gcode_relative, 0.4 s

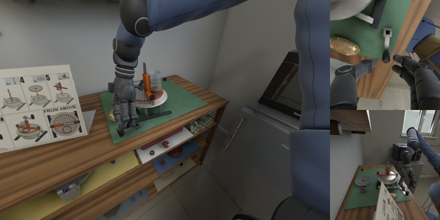R 493 91 86, -15 28 -95, -86 -51 -1, 40, tips 0 -32 177, 15 30 178, -15 31 178. Base. Camera 139 -20 388, 78 -15 -61, -20 -98 0

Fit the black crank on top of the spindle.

G91 G1 X-4.3 Y7.2 Z-27.0 A0.0 B0.0 C0.0 S28.6
M100 (thumb) 0.0 4.6 -1.2
M100 (index) 0.0 -3.2 -0.9
M100 (middle) 0.0 -3.7 -1.0
